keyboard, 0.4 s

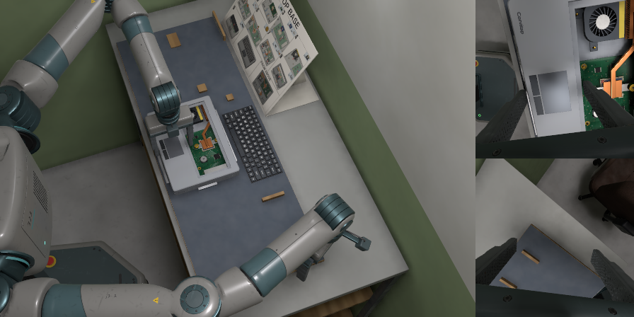R 217 1441 507, 0 100 0, -63 0 -77, 128. L -179 1615 916, 0 100 -1, 94 0 35, 97. Base. Camera 2510, 1 88 48, 100 -1 0

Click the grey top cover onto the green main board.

L> d1 r11 w1
